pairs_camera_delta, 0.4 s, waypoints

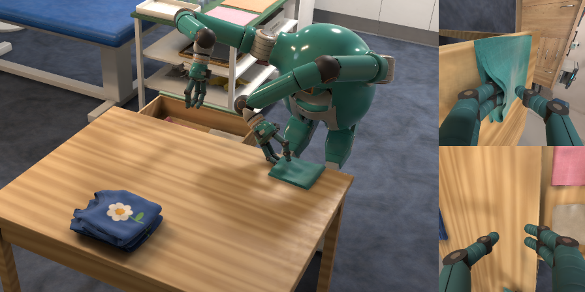R -97 -151 2190, -21 96 19, 40 -9 91, 40, tips 0 -29 146, 12 28 147, -12 27 147. L 220 46 2066, 57 79 -21, 48 -53 -70, 9, tips 0 14 145, 12 -12 146, -12 -12 146. Base. Camera 1978, 2 -84 -55

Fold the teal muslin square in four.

R: grip=+1 thumb thumb_x=+0 thumb_y=+1 thumb_z=+0 index index_x=+0 index_y=+0 index_z=+0 middle middle_x=+0 middle_y=+0 middle_z=+0 | L: position x=-14 y=-6 z=+4 grip=+16 thumb thumb_x=+0 thumb_y=+8 thumb_z=+0 index index_x=+0 index_y=-9 index_z=+0 middle middle_x=+0 middle_y=-8 middle_z=+0 | base forward=+0 left=+0 turn_left=+0.0
